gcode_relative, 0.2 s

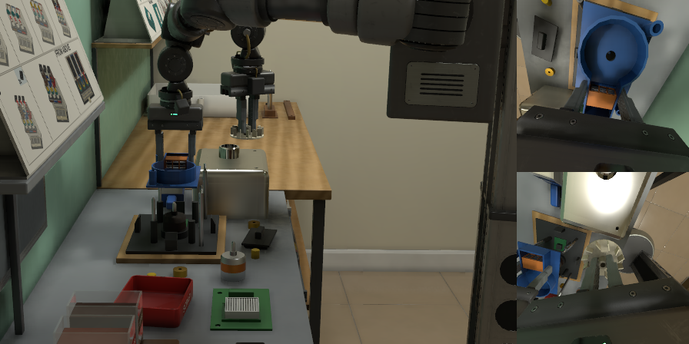R 441 -150 980, 0 0 -100, -74 -67 0, 14. L 566 -26 923, 0 0 -100, 98 21 0, 52. Base. Camera 101 1509 1333, 18 -95 -26, -98 -19 2

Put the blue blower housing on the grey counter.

T1 G91 G1 X0.0 Y0.0 Z0.0 A0.0 B0.0 C0.0 S7.8
T2 G91 G1 X5.0 Y19.5 Z21.8 A-0.2 B0.3 C-1.2 S42.0
